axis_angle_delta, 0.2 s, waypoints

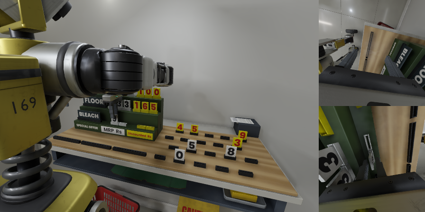R 454 -25 117, 4 -1 -100, -98 17 -4, 22. L 348 204 184, 0 0 -100, 98 -18 0, 80. Base. Camera -298 -344 399, 96 10 -28, 11 -99 2

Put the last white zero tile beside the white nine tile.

right position: 0.0 0.0 0.6
base: 0.0 0.0 0.0
